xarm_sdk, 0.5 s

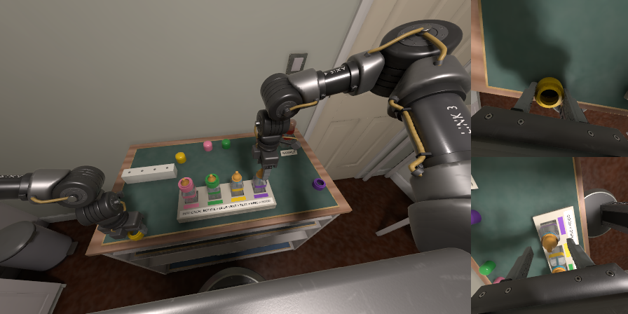R 466 -159 180, 0 0 -100, -100 2 0, 67. L 358 327 27, 0 0 -100, -1 -100 0, 50. Base. Camera 128 -11 643, 66 -9 -75, -14 -99 0
right.set_servo_cartesian([465.7, -159.5, 180.1, -179.8, 0.0, -91.1])
right.set_gripper_position(515)
left.set_servo_cartesian([358.4, 326.6, 26.5, 180.0, 0.0, -0.8])
left.set_gripper_position(383)
base.move(0.0, 0.0, 0.0)

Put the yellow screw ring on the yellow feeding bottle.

right.set_servo_cartesian([464.1, -203.6, 168.8, -179.9, -0.1, -72.1])
left.set_servo_cartesian([356.1, 319.0, 64.6, 180.0, -0.1, -0.8])
left.set_gripper_position(346)
